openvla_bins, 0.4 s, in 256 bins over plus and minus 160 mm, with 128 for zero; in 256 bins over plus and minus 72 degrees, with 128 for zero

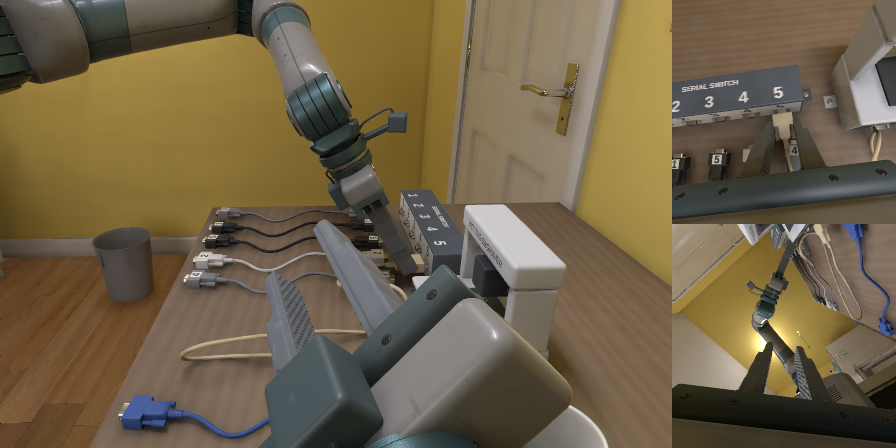R -17 28 308, -25 -39 89, -68 72 12, 36. L 104 53 729, 49 79 37, 6 40 -92, 31. Camera 373, 0 -92 -40

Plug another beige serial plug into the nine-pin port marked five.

128 128 128 128 128 128 71 128 128 128 128 128 128 82
